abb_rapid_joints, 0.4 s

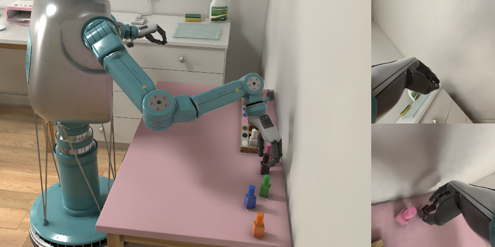R joints 41 60 -16 85 25 -98 81, 504 -607 817, 0 0 -100, 12 -99 0, 39, tips 15 20 125, 22 73 125, 4 74 125. L joints 19 88 -53 138 -47 -60 118, 476 337 854, 71 1 -71, -71 -1 -71, 0, tips 14 -43 124, 21 -53 125, 4 -49 125. Torso joints 198. Base. Camera -112 -1529 1560, 31 81 -51, 94 -34 3
T_ROB_R: MoveAbsJ [41.4,60.1,-16.3,85.2,24.8,-97.5,80.5], vmax, fine, tool0;
T_ROB_R: g_MoveTo 38.9;
T_ROB_R: Set_thumb [15.1,19.5,124.7];
T_ROB_R: Set_index [21.5,73.2,125.3];
T_ROB_R: Set_middle [4.3,73.6,125.3];
T_ROB_L: MoveAbsJ [19.5,88.2,-53.2,137.7,-46.9,-59.6,117.9], vmax, fine, tool0;
T_ROB_L: g_MoveTo 0.0;
T_ROB_L: Set_thumb [14.1,-42.9,123.6];
T_ROB_L: Set_index [21.1,-52.7,125.0];
T_ROB_L: Set_middle [4.0,-49.4,124.9];
Set_torso [198.0];
Set_base [0.0,0.0,0.0];

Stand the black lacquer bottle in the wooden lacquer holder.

T_ROB_R: MoveAbsJ [41.0,60.2,-16.2,85.8,24.9,-97.9,80.9], vmax, fine, tool0;
T_ROB_R: g_MoveTo 27.9;
T_ROB_R: Set_thumb [15.1,26.5,124.7];
T_ROB_R: Set_index [21.5,68.2,125.3];
T_ROB_R: Set_middle [4.3,68.6,125.3];
T_ROB_L: Set_thumb [13.2,-45.1,122.7];
T_ROB_L: Set_index [20.6,-50.9,124.3];
T_ROB_L: Set_middle [4.2,-48.8,125.2];
Set_base [-0.1,-0.1,0.0];
